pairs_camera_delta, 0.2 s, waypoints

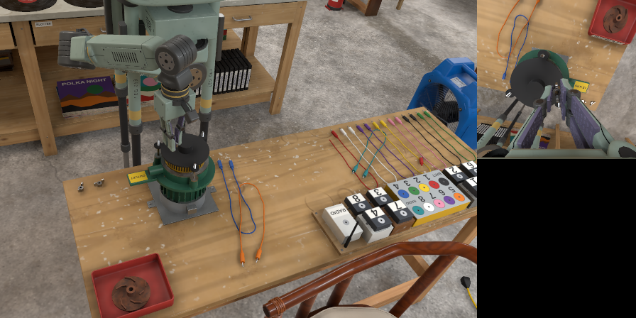R -165 -49 1091, -13 71 69, -78 36 -51, 13. Base. Camera 998, 13 -72 -69

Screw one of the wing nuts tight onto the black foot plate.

position x=+49 y=+22 z=-10 rotation rx=+1.6 ry=-12.2 rz=-11.7 grip=-3 | base forward=+0 left=+0 turn_left=+0.0
